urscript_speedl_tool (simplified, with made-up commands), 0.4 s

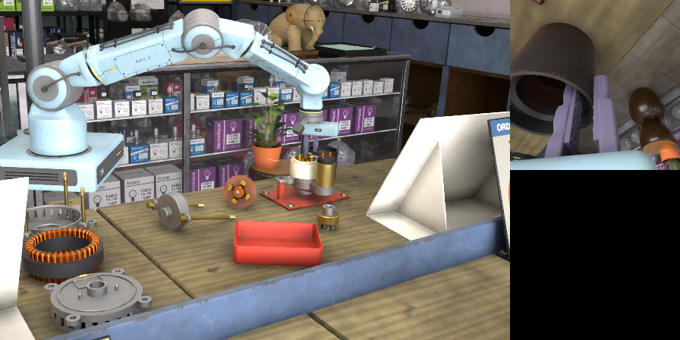R 163 455 1676, 0 100 0, -98 0 21, 12. Base. Camera 527, 1 29 96, 100 -3 0

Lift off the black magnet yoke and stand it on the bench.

speedl(in_tool([0.000, 0.001, -0.002, -0.01, 0.00, 0.00]), a=5)
rq_move(162)
set_base([0.000, 0.000, 0.000])
